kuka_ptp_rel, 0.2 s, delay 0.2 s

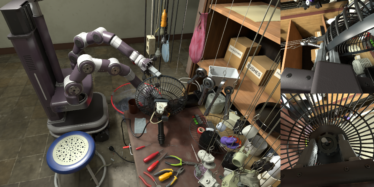R joints -9 39 56 51 75 -88 64, 575 -328 165, 37 -92 11, -16 5 99, 51. L joints -34 30 26 63 -58 -34 -60, 567 -275 328, 46 -88 -15, 21 27 -94, 11. Torso joints 188. Camera 281 -1108 915, 16 75 -64, 98 -20 0

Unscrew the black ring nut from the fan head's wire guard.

R: PTP_REL {A1 0.04, A2 -2.56, A3 -1.80, A4 2.90, A5 3.52, A6 4.37, A7 -8.68}
R: GRIP(35.1)
L: GRIP(7.9)
